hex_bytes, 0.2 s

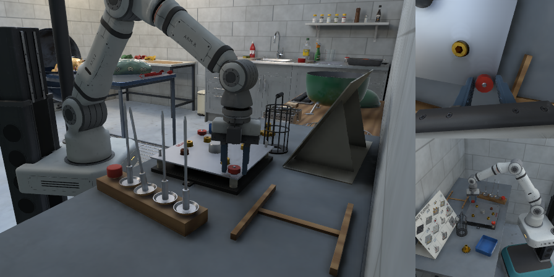R 70 306 696, 0 100 0, 97 0 -23, 39. Base. Camera 356, 0 31 95, 100 -1 0

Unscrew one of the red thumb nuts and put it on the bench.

7FF8037FC806802DA6A62800800800
